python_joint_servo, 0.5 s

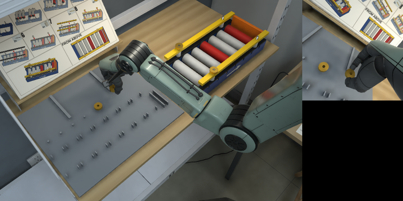R joints -49 14 96 -12 -74 19, 479 435 69, 0 1 -100, 86 50 0, 11, tips 19 34 149, 21 77 150, 8 52 81, -13 49 72. Torso joints 790. Base. Camera -195 378 855, 60 -7 -80, -12 -99 -1
arm.servo_j([-0.863, 0.236, 1.682, -0.204, -1.300, 0.330])
arm.gripper.move(0.011)
arm.move_thumb(0.019, 0.034, 0.149)
arm.move_index(0.021, 0.077, 0.150)
arm.move_middle(0.008, 0.052, 0.081)
arm.move_ring(-0.013, 0.049, 0.072)
torso.move(0.790)
base.move(0.000, 0.000, 0.000)

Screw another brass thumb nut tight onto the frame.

arm.servo_j([-0.584, 0.220, 1.829, 0.027, -1.402, -0.028])
arm.gripper.move(0.000)
arm.move_thumb(0.022, 0.045, 0.147)
arm.move_index(0.023, 0.067, 0.147)
arm.move_middle(0.008, 0.053, 0.076)
arm.move_ring(-0.013, 0.050, 0.069)
